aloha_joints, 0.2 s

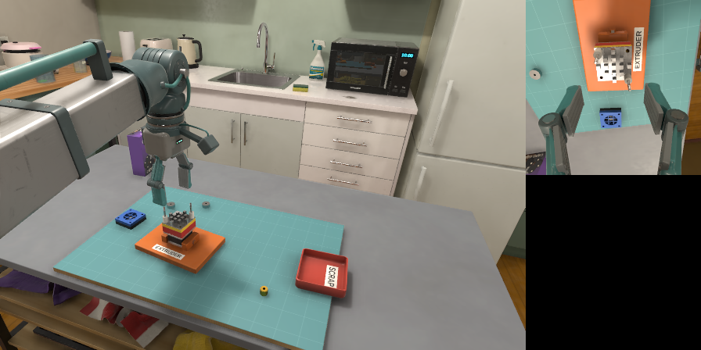R joints -3 98 111 110 0 -98 -80, 724 34 941, 0 1 -100, -99 13 0, 63. Torso joints 585. Camera 258 -292 1271, 85 26 -47, 31 -95 4
[-0.049, 1.709, 0.111, 0.110, 0.006, -1.705, -1.390, 0.66, 0.585]

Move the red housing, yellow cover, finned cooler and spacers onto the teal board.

[-0.039, 1.699, 0.109, 0.109, -0.001, -1.699, -1.401, 0.66, 0.585]
